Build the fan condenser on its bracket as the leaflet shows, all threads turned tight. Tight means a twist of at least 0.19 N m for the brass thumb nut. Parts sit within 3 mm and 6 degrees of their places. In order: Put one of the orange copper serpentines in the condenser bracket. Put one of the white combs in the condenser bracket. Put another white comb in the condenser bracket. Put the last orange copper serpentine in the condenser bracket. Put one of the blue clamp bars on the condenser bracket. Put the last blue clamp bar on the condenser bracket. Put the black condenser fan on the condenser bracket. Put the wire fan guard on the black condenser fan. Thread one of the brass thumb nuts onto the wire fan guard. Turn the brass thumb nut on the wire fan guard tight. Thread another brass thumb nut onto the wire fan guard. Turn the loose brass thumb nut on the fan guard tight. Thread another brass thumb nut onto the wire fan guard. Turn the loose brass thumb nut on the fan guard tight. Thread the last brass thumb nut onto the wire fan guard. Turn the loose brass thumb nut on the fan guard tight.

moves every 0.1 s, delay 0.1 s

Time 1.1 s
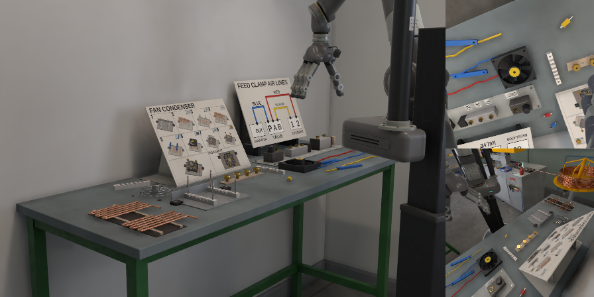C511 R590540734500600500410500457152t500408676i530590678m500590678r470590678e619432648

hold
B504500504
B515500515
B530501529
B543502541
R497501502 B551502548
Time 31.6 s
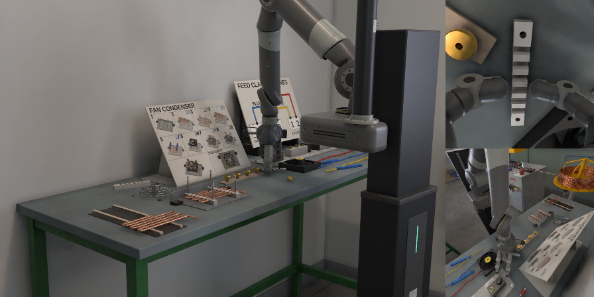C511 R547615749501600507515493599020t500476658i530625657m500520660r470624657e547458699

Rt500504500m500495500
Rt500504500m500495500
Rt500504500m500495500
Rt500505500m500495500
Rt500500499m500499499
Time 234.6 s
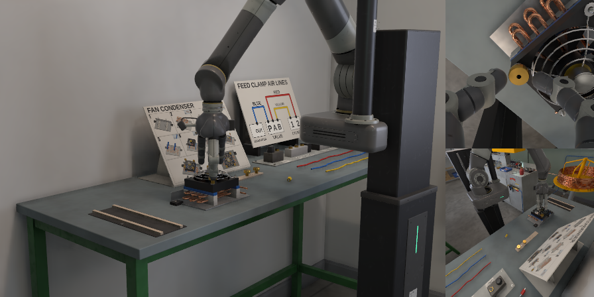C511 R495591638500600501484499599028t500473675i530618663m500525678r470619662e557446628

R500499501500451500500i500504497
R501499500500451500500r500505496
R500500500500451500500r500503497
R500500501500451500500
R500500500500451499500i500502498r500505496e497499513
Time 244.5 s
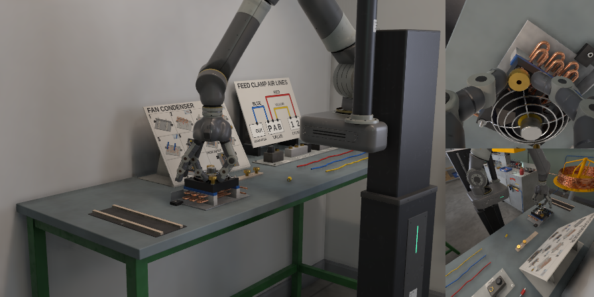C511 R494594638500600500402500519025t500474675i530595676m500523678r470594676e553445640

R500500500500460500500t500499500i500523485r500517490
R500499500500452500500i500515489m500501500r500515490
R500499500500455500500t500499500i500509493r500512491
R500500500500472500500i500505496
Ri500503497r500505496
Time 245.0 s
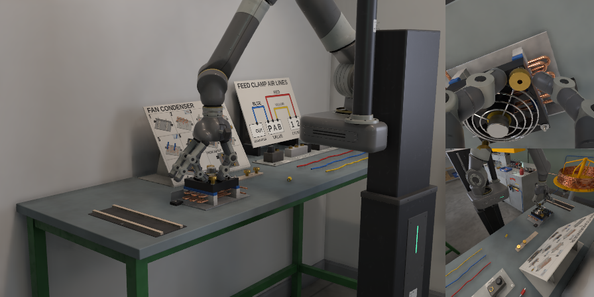C511 R495594638500600500412500452028t500473675i530621660m500525678r470619662e551445647

hold
hold
Rt500503500m500496500
R500499501500500500500t500511500m500488500r500501499
Rm500489500
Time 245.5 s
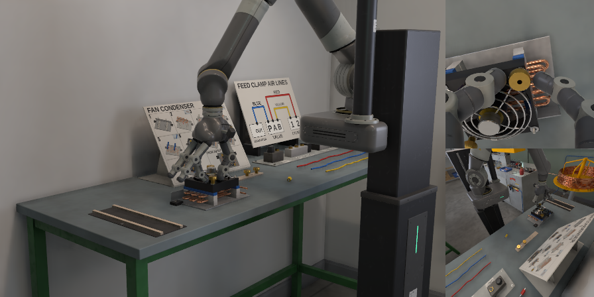C511 R495594638500600500416500446028t500473675i530624657m500525678r470624658e551445648

R500500500t500502499i500500501m500496498r500501499
Rt500509496i500496504m500483492r500498501
Rt500518491i500493506m500470484r500495504
Rt500522490i500493506m500465482r500492506
Rt500523490i500492506m500464482r500493505
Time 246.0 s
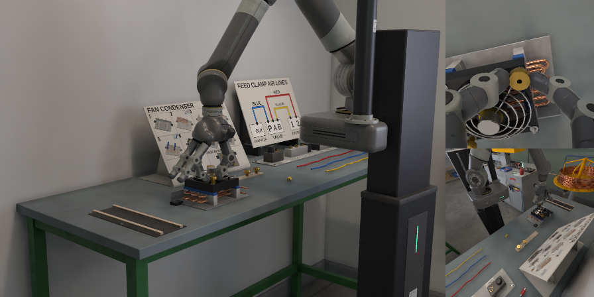C511 R494594638500600500416500445019t500477676i530623659m500520678r470620661e551445648

Ri500492506r500495503
Ri500492506r500499501
R501499500500503500500i500492505r500501499
R501499500500514500500i500492505
R501499500500527500500i500492505
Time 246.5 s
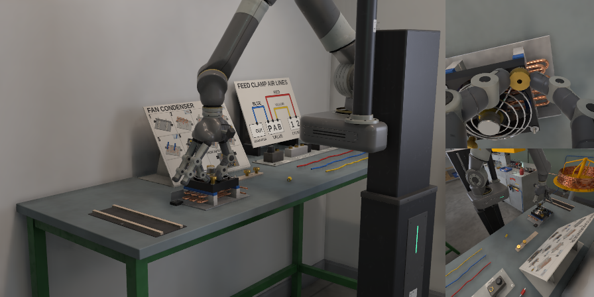C511 R494594638500600500416500446018t500478675i530611668m500519677r470606672e551445648

R501499500500532500500i500492505r500503498e503501486
R501499499500533500500
R501499499500534500500
R500499499500532500500
R500499499500519500500
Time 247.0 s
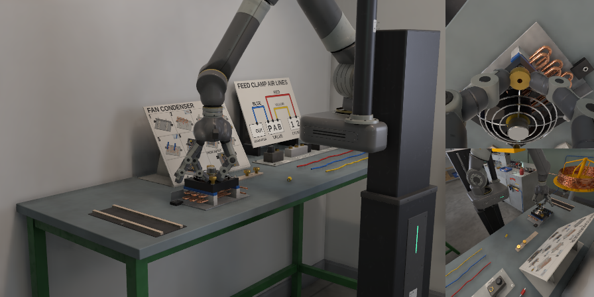C511 R495594638500600500400500502017t500478675i530600675m500519677r470604673e552445642

R500499498500507500500
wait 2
Rt500517493m500473488r500503498
Rt500506498m500490497r500501499
Rt500499500m500501500r500501500
Rt500498500m500502500
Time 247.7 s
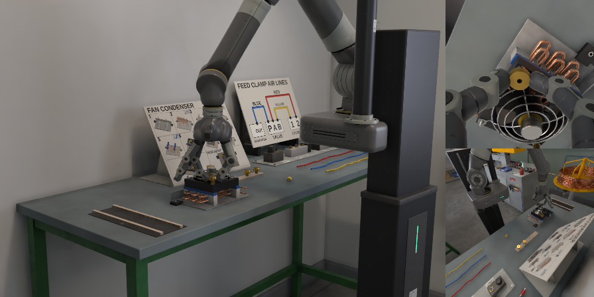C511 R495594638500600500402500519018t500478675i530599675m500519677r470604673e553445640

Rt500497500m500503500r500502499
Rt500497500
Ri500502499m500502500r500501500
Ri500508495r500506496
R500500501500496500500t500499500i500514491m500502500r500512491
R500500501500479500500i500518487r500511492
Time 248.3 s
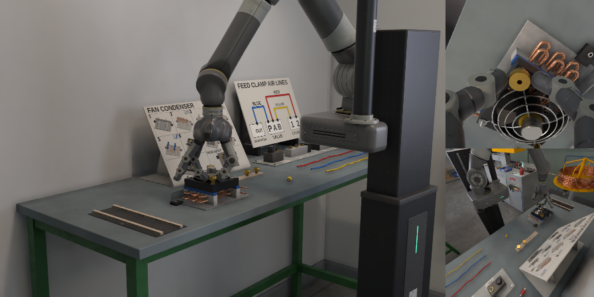C511 R495594638500600500402500519026t500474675i530600675m500523678r470605672e553445640

R500500500500460500500t500499500i500515489r500508494
R500500500500452500500i500512491m500501500r500513490
R500499500500454500500i500507494
R500499500500472500500i500504497
Ri500501499r500505496
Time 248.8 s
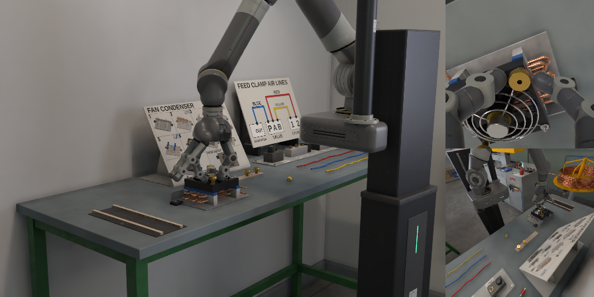C511 R494594638500600500412500452029t500473675i530624658m500525678r470618663e551445647

Ri500504496r500505496
Ri500502498
R500500501500500500500t500503500i500502498m500496500r500502498
Rt500511500m500488500
hold
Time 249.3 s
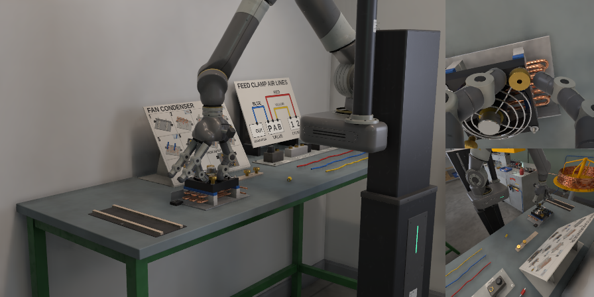C511 R494594638500600500416500446029t500473675i530622659m500525678r470623658e551445648

Rt500504499i500502498m500493497r500501499
Rt500511494i500499501m500480490r500498501
Rt500520490i500495504m500467482r500495504
Rt500522490i500492506m500465482r500492506
Rt500523490i500491507m500465482r500494505
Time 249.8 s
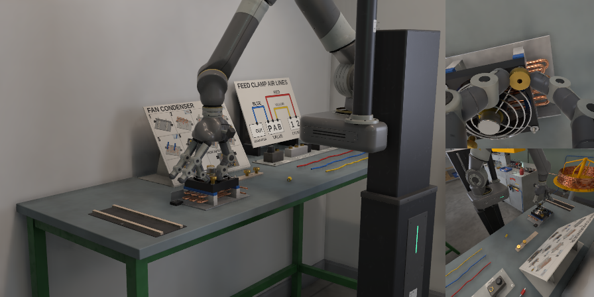C511 R494594638500600500416500445019t500477675i530621661m500520678r470619662e551445648

Ri500492506r500496503
Ri500492505m500465483r500498501
R501499499500502500500
R501499499500514500500i500496503
R501499500500527500500i500494504r500496503
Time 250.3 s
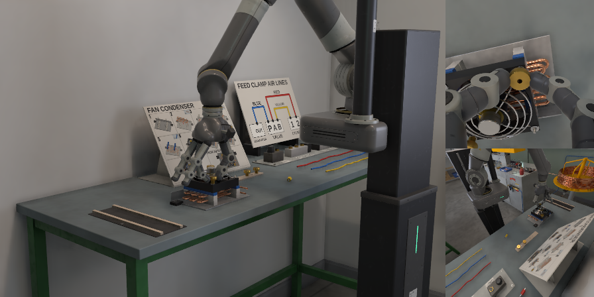C511 R494594638500600500415500447018t500478675i530607670m500519677r470608670e551445648

R501499500500532500500i500494503r500494503
R501499500500534500500i500501499r500495503e503501485
R500499500500534500500r500501499
R500499500500531500500
R500499500500519500500
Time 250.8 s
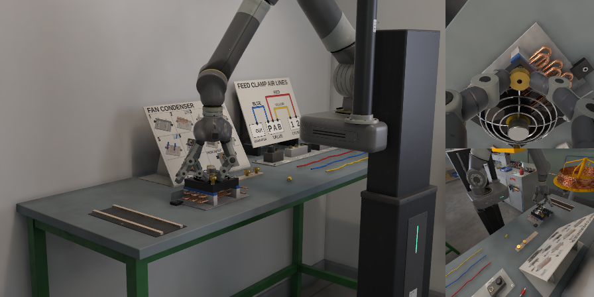C511 R495594638500600500400500502017t500478675i530601675m500519677r470599675e552445642

R500499500500507500500
hold
hold
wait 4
Rt500512496i500503498m500482493r500503499
Rt500501500i500501500m500499500r500501500
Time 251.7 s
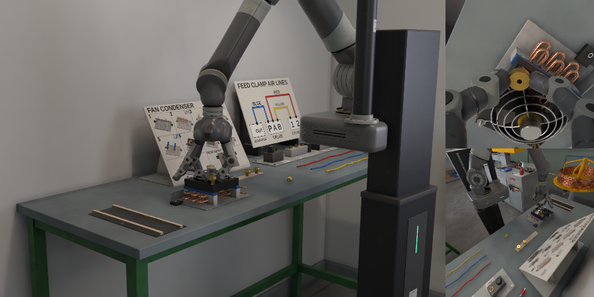C511 R495594638500600500402500518017t500478675i530603673m500519677r470603673e553445640

Rt500498500m500501500
R500499499t500497500m500502500
Rt500497499m500503499
Rt500495500i500506496m500506500r500506496
Rt500494500i500513491m500506500r500508495
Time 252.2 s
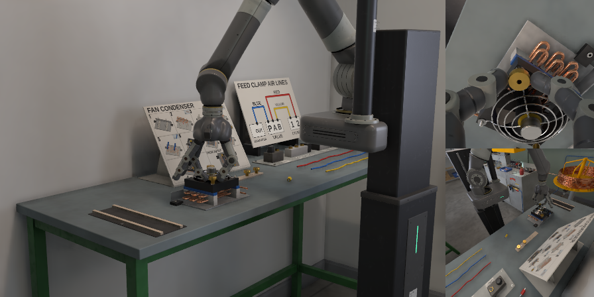C511 R494594638500600500402500519024t500474675i530603673m500522677r470603674e553445640

Rt500496501i500516488r500515489
Ri500514489r500511492
Ri500510492r500514489
Ri500506495r500513490
hold
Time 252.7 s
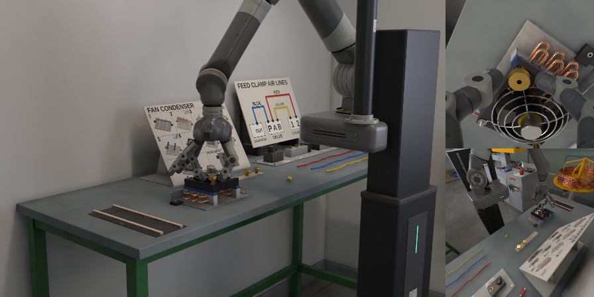C511 R494594638500600500402500519034t500470676i530621660m500528678r470613667e553445640

Ri500501499r500505496
Ri500503497r500503497
R500493501
R500482501r500502498
R504477510500495500500r500504496
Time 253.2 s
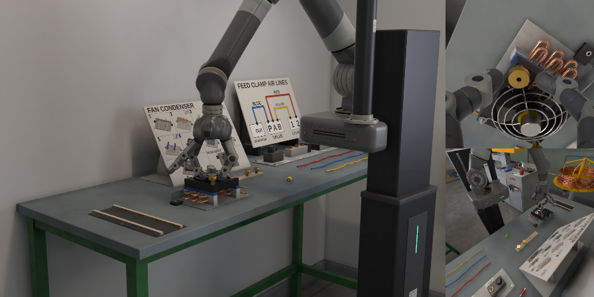C511 R494593638500600500402500519034t500470676i530622659m500528678r470622660e554444640

R510479528500484500500
R514485545500475499500
R518493556500470499500r500504496
R520499560500468500500
R519501561500467500500
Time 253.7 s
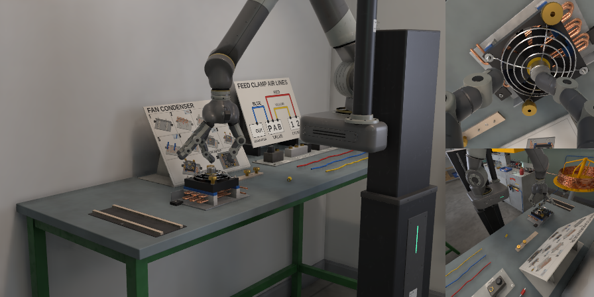C511 R502584659500600500402500478034t500470676i530622659m500528678r470622659e563438653

R519504561501467499500
R519508561501467500500
R520512560500467500500e498503528
R519514559501468500500e495506529
R519517558501468500500e495509535
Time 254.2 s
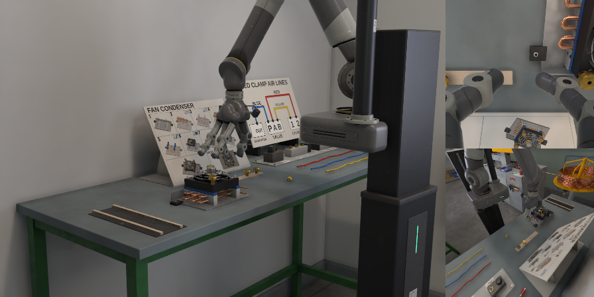C511 R513588693500600499435499424034t500470676i530622659m500528678r470622659e565437670

R518519558501468500500
R518519556501470500500
R517518552501472500500
R513517541501477500500
R508517525501486500500
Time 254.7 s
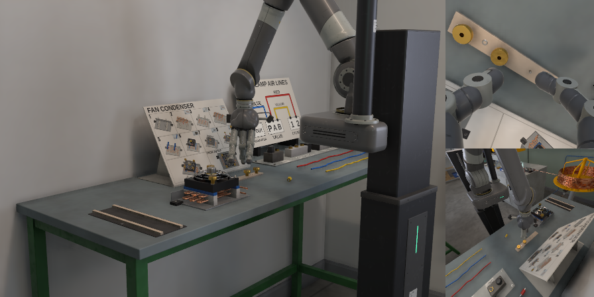C511 R523598723500600500487500401034t500470676i530622659m500528678r470622659e564443692

R504512512501494500500
R501505503500498500500
hold
R500500500
hold
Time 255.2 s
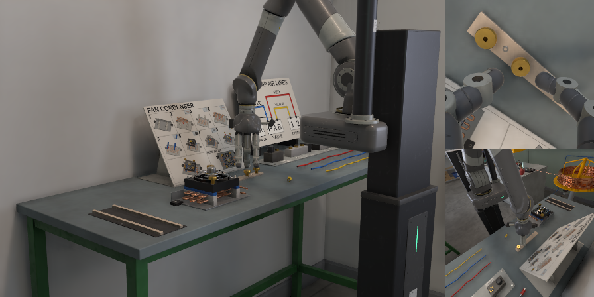C511 R524603728500600499497499400034t500470676i530622659m500528678r470622659e563447700

hold
R501507499501500500500
R502514498
R502515499
R501511500
R501506500
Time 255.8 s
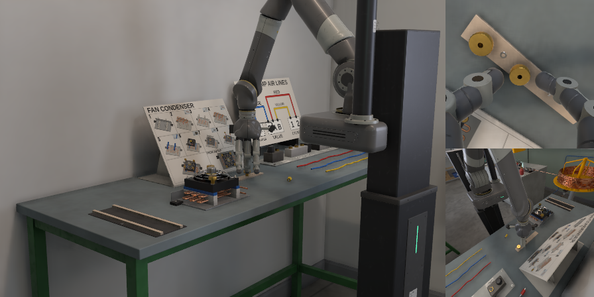C511 R525608728500600500497500400034t500470676i530622659m500528678r470622659e560450701

hold
hold
Rt500505500i500502498m500497500r500503497
Rt500512500m500489500
Rt500512500
Rt500502500i500503497m500499500r500503497
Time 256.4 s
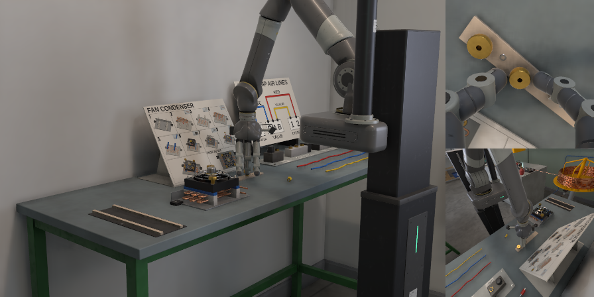C511 R525609728500600500497500400028t500473676i530621660m500525678r470621660e559451702

Rt500503498i500501499m500496498r500501499
Ri500497502m500494497r500497502
Rt500505498i500495504m500492498r500495504
Ri500495504r500496503
Rr500498501
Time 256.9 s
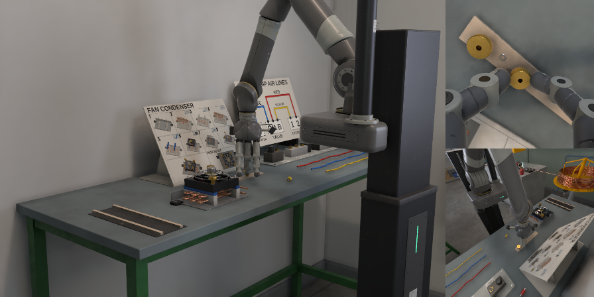C511 R525609728500600500497500400020t500478675i530614666m500521678r470614666e559451702

Ri500499500
Rr500501499
hold
hold
hold
R500499500
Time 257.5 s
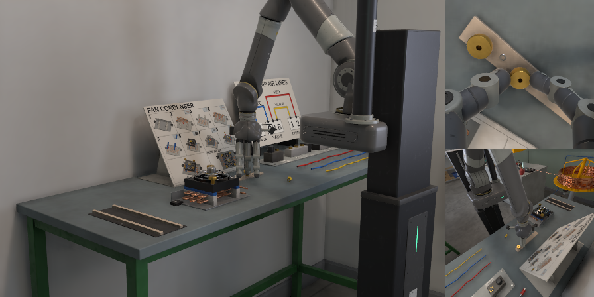C511 R525609728500600500497500400020t500478675i530607671m500521678r470608670e559451702

R500494500
R500488499
R499483496500498500500
R498481490500495500500
R495483473500489500500
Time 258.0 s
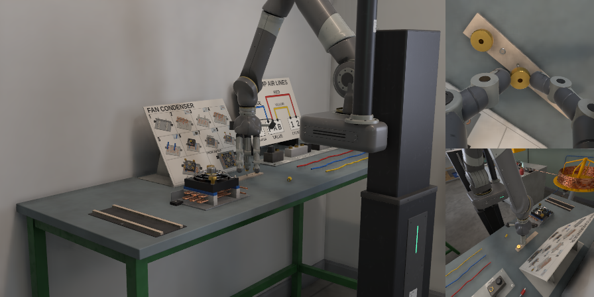C511 R525603726500600501499501400020t500478675i530606671m500521678r470608670e562448699

R492486455500483500500
R491488444500479500500e502487470
R490488441500477500500e501489469
R490489440499477500500
R490489440499477499500
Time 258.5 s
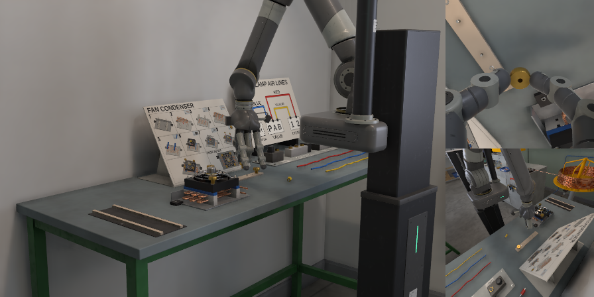C511 R520595699499600501535501406020t500478675i530606671m500521678r470608670e565440685

R489488440499476499500
R490488440499477500500
R491489444499479500500
R491491450499481500500
R493493462499485500500
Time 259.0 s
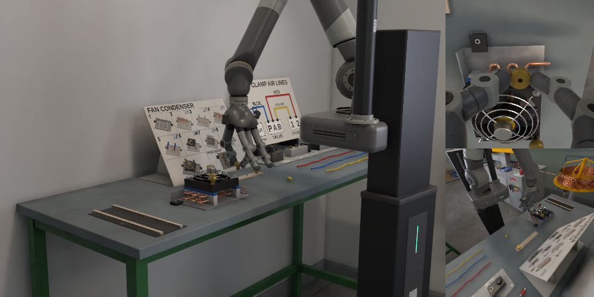C511 R514589667500600501572500430020t500478675i530606671m500521678r470608670e566436672

R495495475499490500500
R498497488499495500500
hold
hold
hold
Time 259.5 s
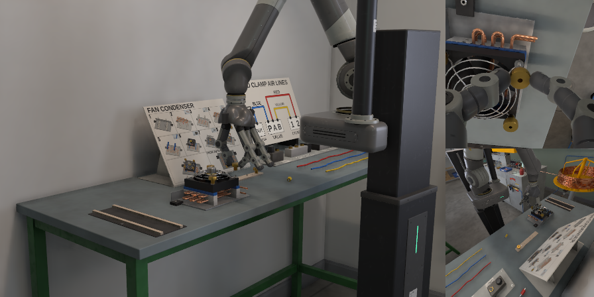C511 R512587657500600500580500440020t500478675i530606671m500521678r470608670e566436669

hold
R500500500
R500501500
hold
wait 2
R500504500
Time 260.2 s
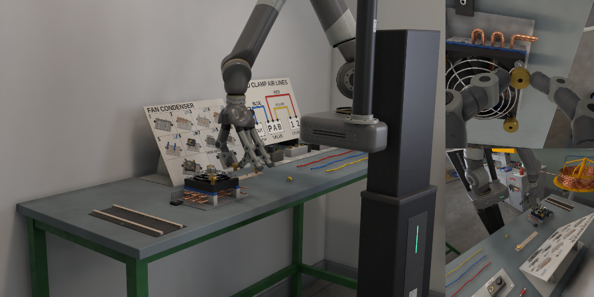C511 R512588657500600500580500440020t500478675i530606671m500521678r470608670e566436669

R500508501
R500508501
R500506500
R501505500
R500505501
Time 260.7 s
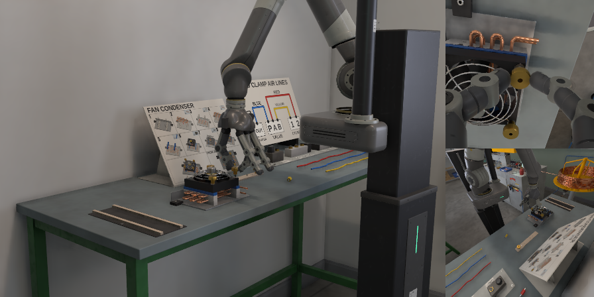C511 R512591657500600500580500440020t500478675i530606671m500521678r470608670e563438670

hold
R500501500500504500500
R501500500500523500500
R500500500500542500500
R500501499500550500500e500499482
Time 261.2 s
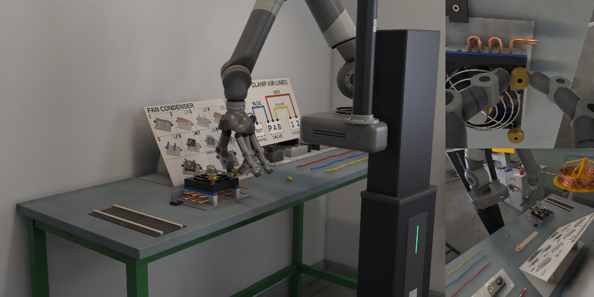C511 R512592658500600500570500429020t500477676i530606671m500521678r470608670e562438669

R500500499500552500500
R500500500500552500500
R500500500500551500500
R500500500500551500500
R500500500500552499500
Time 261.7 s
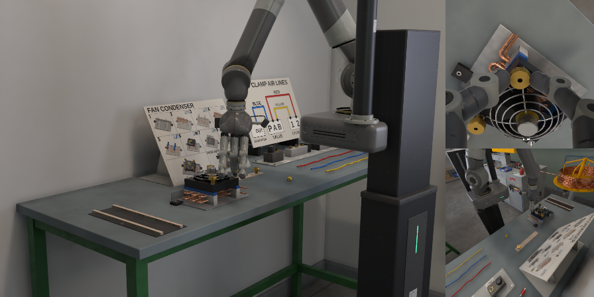C511 R512592657500600500478500402020t500477676i530606671m500521678r470608670e562438661

R500500500500551499500
R500500500501551500500
R500499500501551500500
R500499500500551500500e501501483
R500500500500551500500
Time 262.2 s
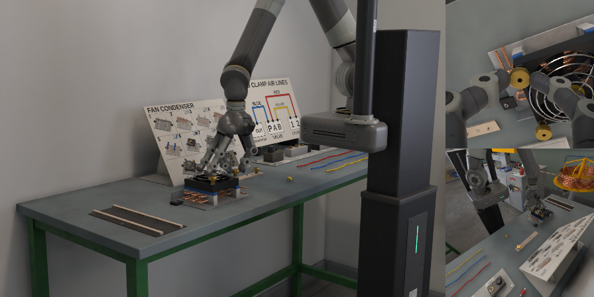C511 R512592657500600500406500466020t500477676i530607671m500521678r470608670e562438653

R500499500500552500500
R500499501500551500500
R500500501500551500500t500504499m500493497
R500500500500552500500
R501500500500551500500
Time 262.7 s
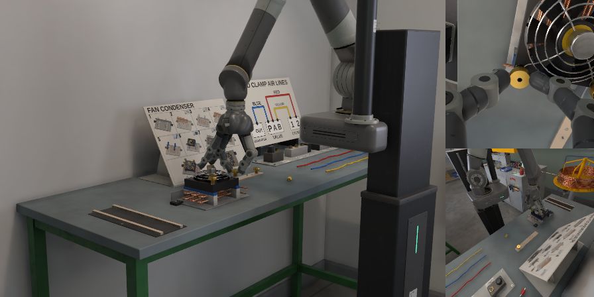C511 R512592657500600500415500553020t500477676i530607671m500521678r470608670e562439645

R501499500501551500500e501504479
R501500500500551500500
R500500500500551500500
R500499500500552500500
R501500500500552500500e502509474
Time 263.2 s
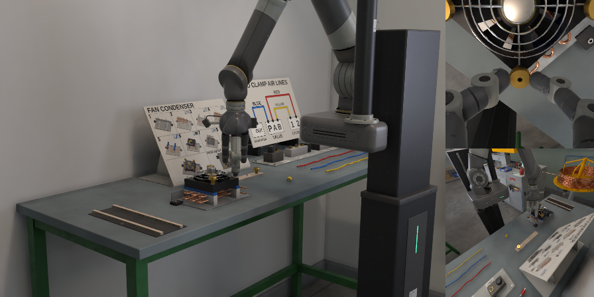C511 R512592657500600500510500600020t500477676i530607671m500521677r470608670e562441635

R501500500500551500500
R500500500501551500500
R500500500501547500500
R500499500500529500500
hold
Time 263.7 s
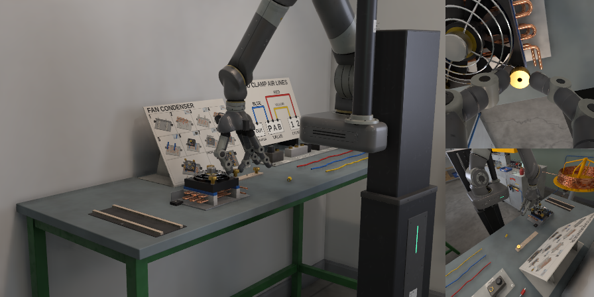C511 R512592657500600500584500554020t500477676i530607671m500521677r470608670e563447620

hold
R500499500500500500500t500503499i500505497m500495498r500504498
R500498500t500501500i500502499m500498500r500501499
R500497500t500499500i500501500m500501500r500500499
R501497500500496500500t500498500m500502500r500498502
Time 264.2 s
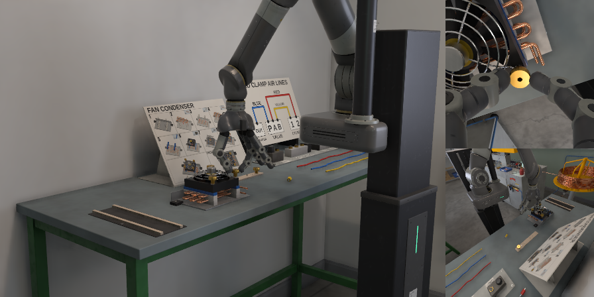C511 R512592657500600500592500538020t500477676i530608670m500521678r470609669e563447619

R501498500500478500500t500497500i500499501m500502500r500500501
R500499500500458500500t500497500i500501499m500502500r500501500
R500500500500450500500i500509493r500508494
R500500500500449500500i500514490r500511491
R500500500500449500500
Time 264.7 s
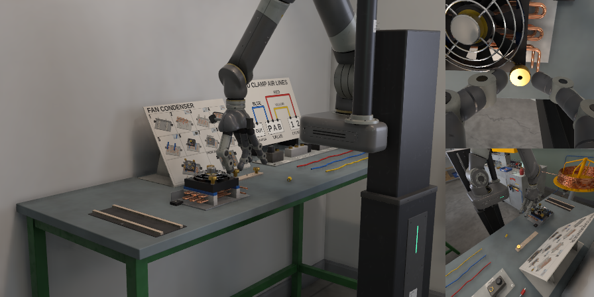C511 R512591657500600500567500574025t500474676i530607671m500523678r470609670e563443628

R500499501500449500500i500510492r500508493
R500499501500449500500i500506495
R501500500500449500500i500505496
R501500500500450500500r500506495
R500500500499450499500
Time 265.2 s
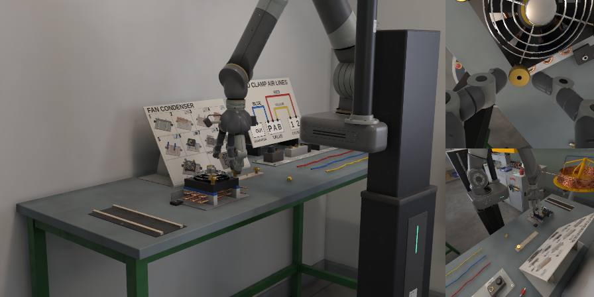C511 R512591657500600500473500596027t500474676i530623659m500524678r470614666e563439640

R500500500500449499500i500501499e498498513
R500500500500449500500
R500499500500449500500i500502498r500505496
R500499501500449500500
R500500500499450500500r500505496
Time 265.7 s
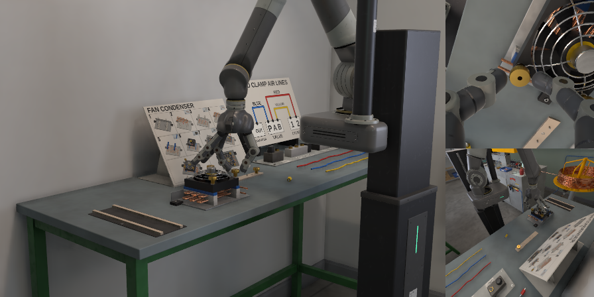C511 R512591657500600501402500520027t500474676i530623659m500524678r470616665e563438648

R501500500499449500500r500505496
R500500500500449500500r500505496e499500510
R500500500500450500500r500505495
R500500500500449500500
R500500501500449500500
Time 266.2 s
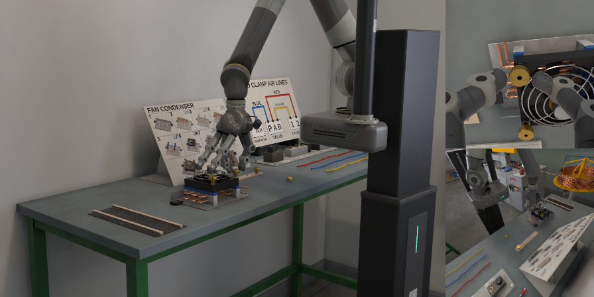C511 R512591657500600500430500428027t500474676i530623659m500524678r470622659e563437656

R500500501500449500500
R500500500500449500500
R500500500500450500500
R500500500500450500500
R500500500500449500500e500501509
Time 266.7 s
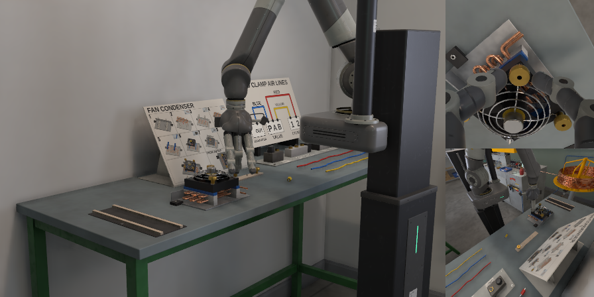C511 R512591657500600500523500403027t500474676i530623659m500524678r470625657e563437664

R500500500500449500500
R500500500500449500500
R501500501500453500500
R501500500500472500500
R500500500500491500500
